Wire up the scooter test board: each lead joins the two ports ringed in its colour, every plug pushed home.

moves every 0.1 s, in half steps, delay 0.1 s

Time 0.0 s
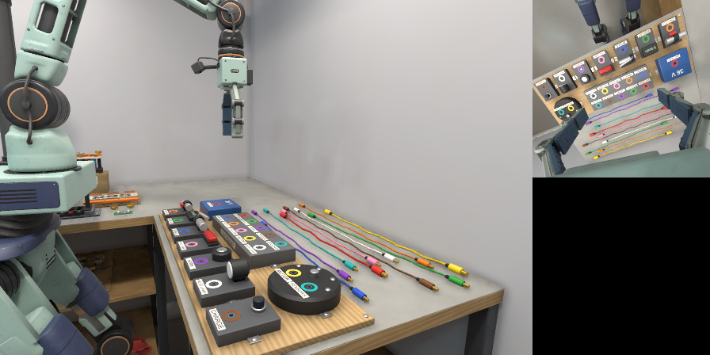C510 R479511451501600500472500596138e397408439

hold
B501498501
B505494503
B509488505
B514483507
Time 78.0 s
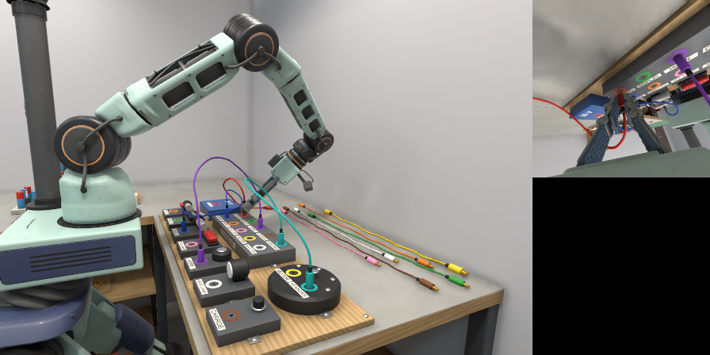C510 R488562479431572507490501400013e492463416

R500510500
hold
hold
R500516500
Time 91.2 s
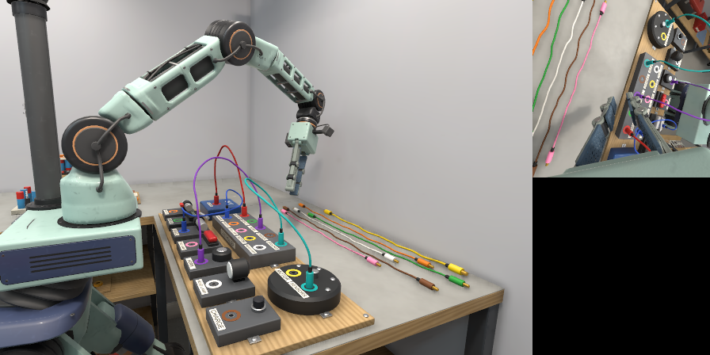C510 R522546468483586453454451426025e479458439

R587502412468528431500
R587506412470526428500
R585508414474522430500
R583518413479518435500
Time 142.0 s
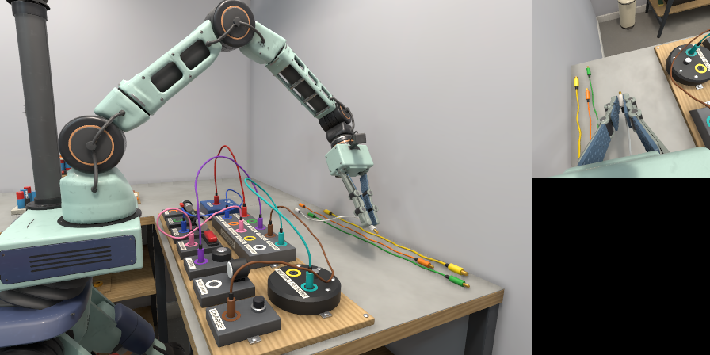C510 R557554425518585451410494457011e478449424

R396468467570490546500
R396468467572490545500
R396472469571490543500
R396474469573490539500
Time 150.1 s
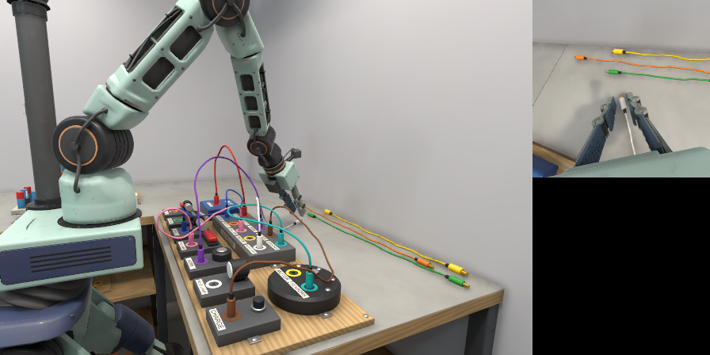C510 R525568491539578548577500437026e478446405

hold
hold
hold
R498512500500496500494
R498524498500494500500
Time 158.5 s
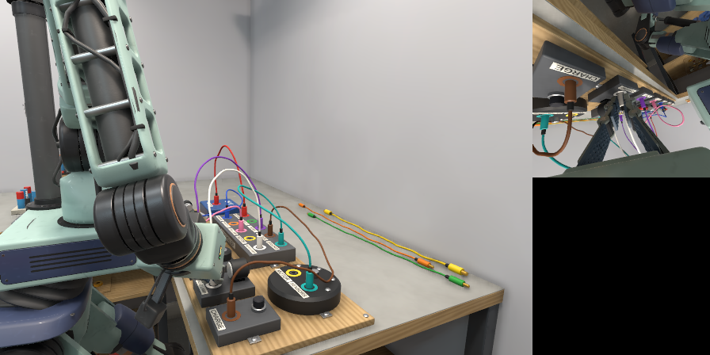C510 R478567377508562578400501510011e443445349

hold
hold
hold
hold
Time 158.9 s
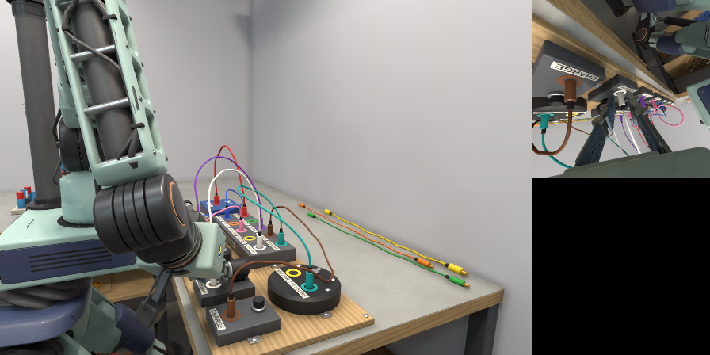C510 R478567377508562578400501510026e443445349

R500492488
R498476468
R497454442
R496434417
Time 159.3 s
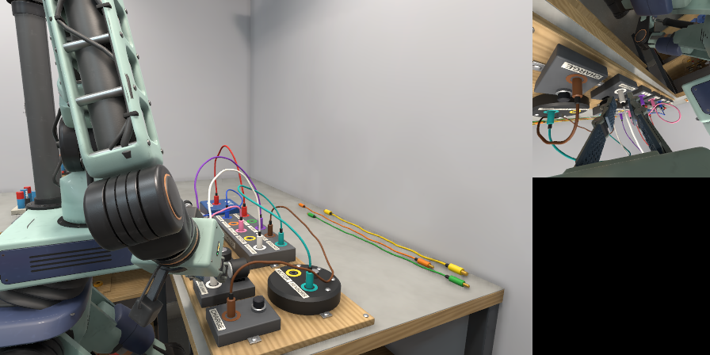C510 R477563372508562578400501510026e442444349

R512426412500500498500
R543426427495498497500
R580440460487498494500
R611466505474496491500
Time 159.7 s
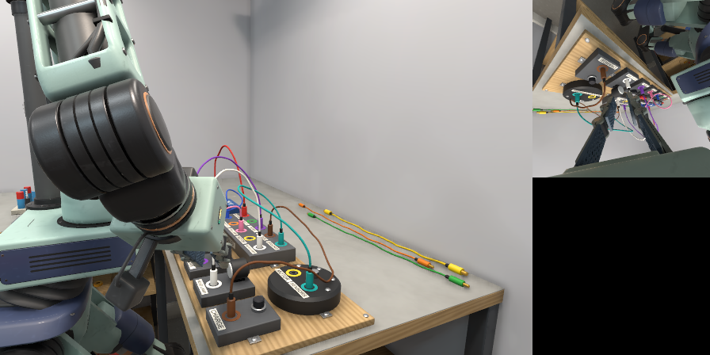C510 R483548355509565576400503509026e439441352

R623486538463494487500
R624494552452494485500
R621498558444492482500
R619500561439490481500
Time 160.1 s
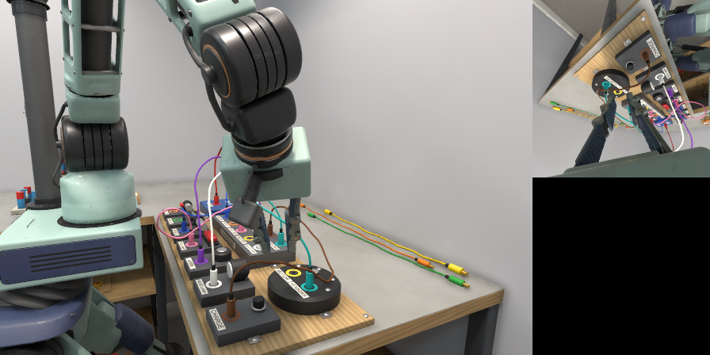C510 R509544363513583554401514502026e444435365

R619502559440490483500
R623502560438488483500
R619500561440488485500
R615500559442488487500
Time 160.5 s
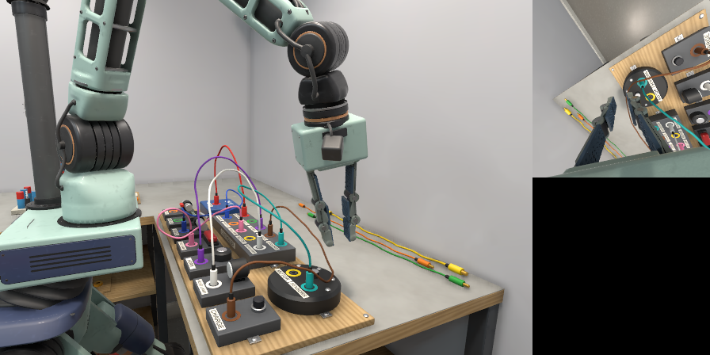C510 R534544376520597515404522485026e447430383

R613502560443490490500
R613504560444490492500
R618506561440488493500
R618508561440488493500
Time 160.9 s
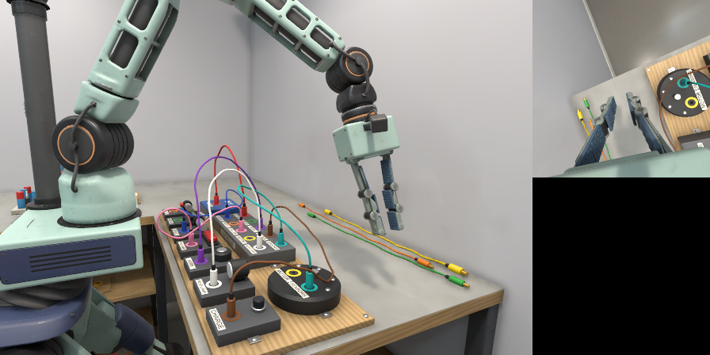C510 R558545389526594477407518469026e462434398

R622514562440490493500
R623524558448492496500
R615540547459492498500
R597570526471494497500
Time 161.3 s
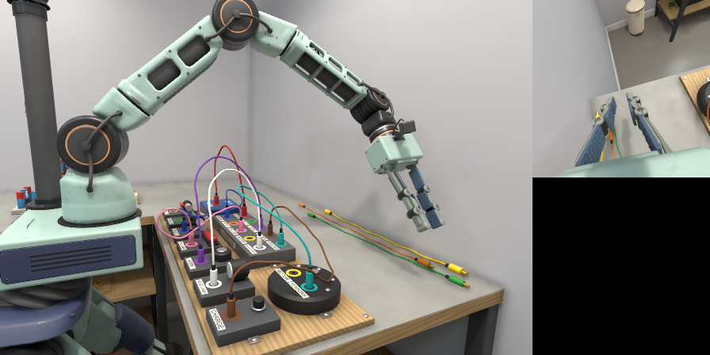C510 R584548402530578445409505458026e483453419

R573590508483496497500
R542586496
R517566493498498498500
R505538495
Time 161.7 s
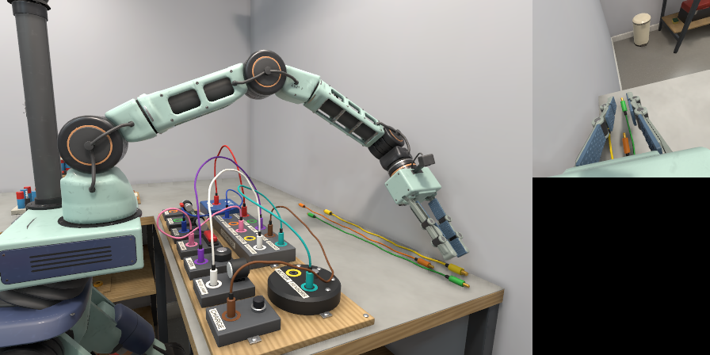C510 R596565404531571437410501457026e497478428

R502520500
hold
hold
R500502500
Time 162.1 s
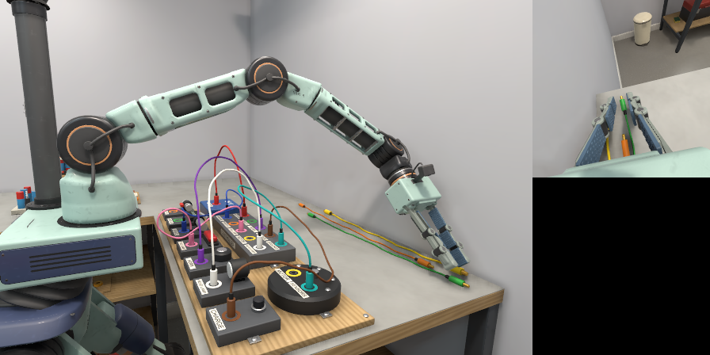C510 R597568403532571437410501456026e498481428

hold
hold
R500512500500498500494
R500524500500496500500
R500530500
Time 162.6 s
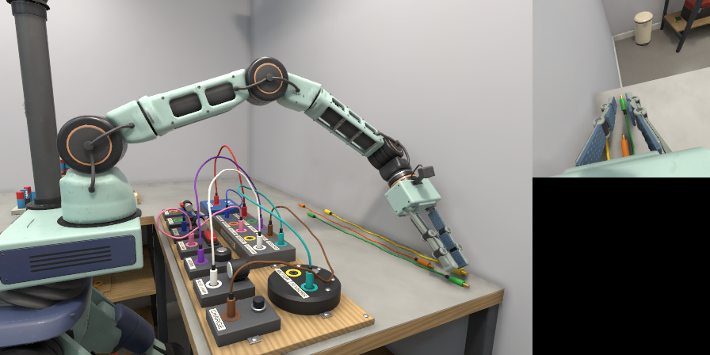C510 R597570403532571437411501455020e498481428

R498530502
R500524500
R500514500
R500508500
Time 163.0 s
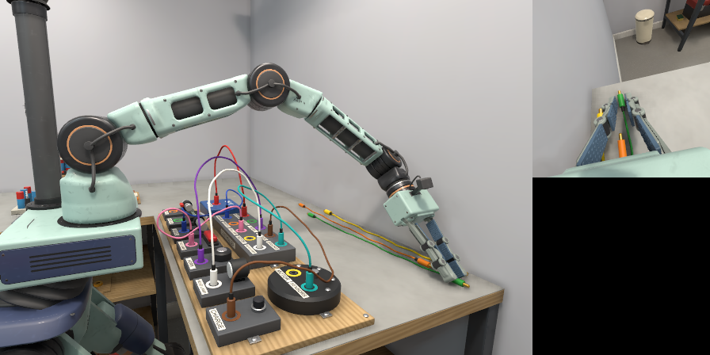C510 R597576403533571437411501455020e499484429

hold
R500504500
hold
R500504500500500500480
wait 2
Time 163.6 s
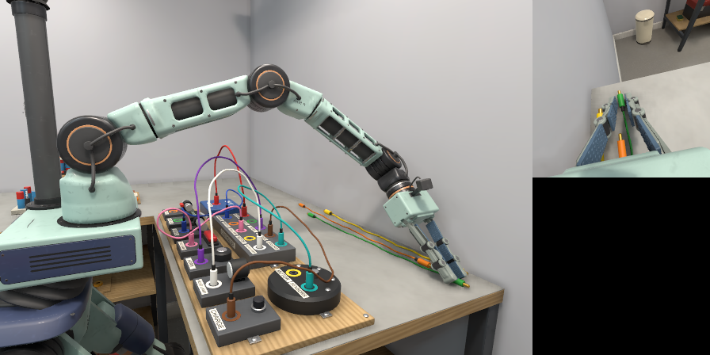C510 R597576403533570437411501455018e499484429

hold
hold
hold
hold
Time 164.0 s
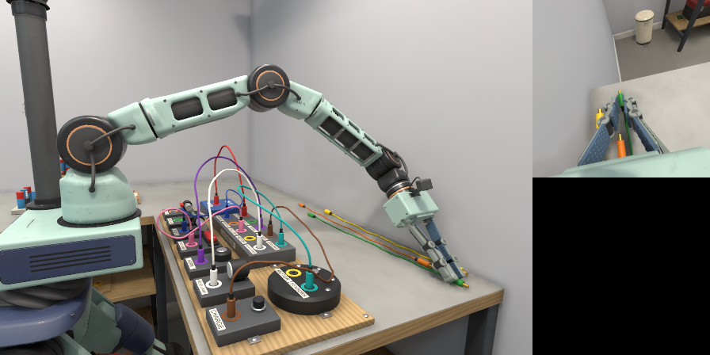C510 R597576403533570437411501455011e499485429

hold
R500476502
R495448505502498502500
R475420517501498506500
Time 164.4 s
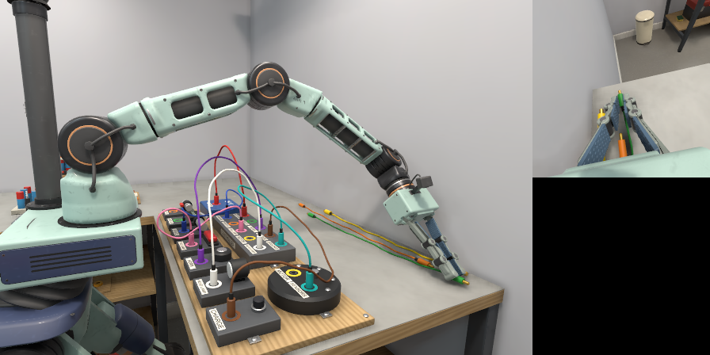C510 R597573404533570437411501454011e499483429

R453412531502496512500
R428426550503492526500
R412450560506488540500
R403466567510482553500
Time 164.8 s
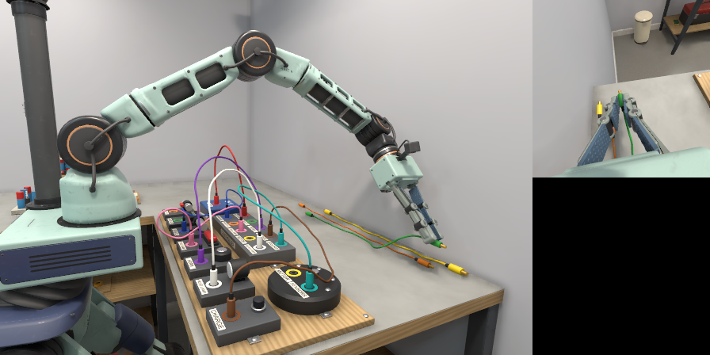C510 R585557411527576441414491449011e492468428

R403472569514476562500
R403476567517472566500
R403480567521472565500
R401480570525470565500
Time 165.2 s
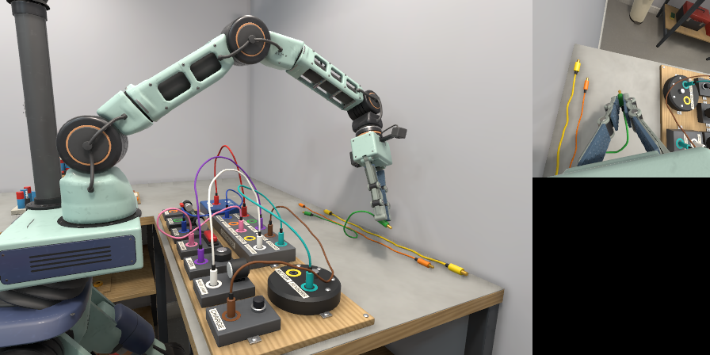C510 R564551426502587451436464432011e488461425

R402482572528470564500
R401482570530470563500
R401484568534468561500
R399482570540468560500
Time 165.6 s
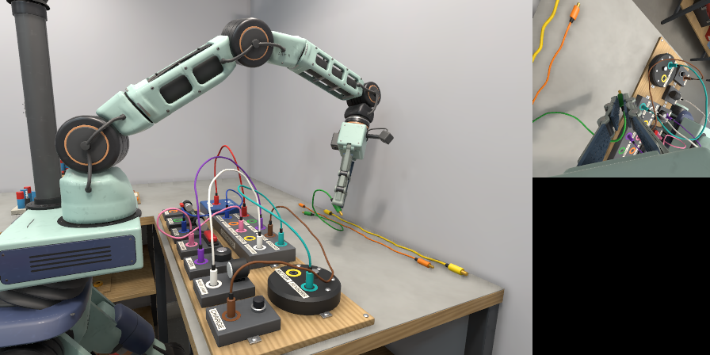C510 R543547440471589466473458413011e489462422

R397482570541470557500
R395482571541474553500
R393486571540478547500e511512482
R393490569533484536500
